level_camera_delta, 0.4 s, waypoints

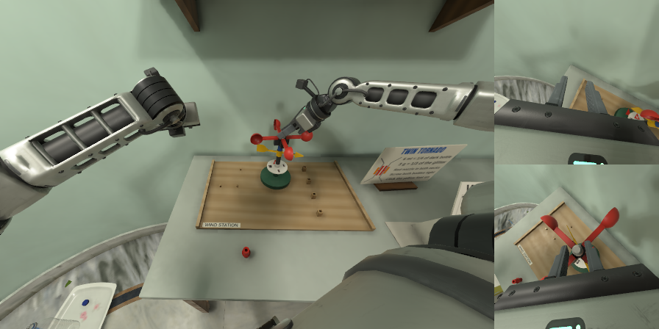R 124 303 487, -55 77 33, 51 0 86, 31. L -193 247 434, -21 65 73, 96 0 27, 35. Base. Head -26 43. Camera 547, 0 68 73, 100 0 0

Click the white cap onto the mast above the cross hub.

R499493502497500495500 L500500500 B500500500
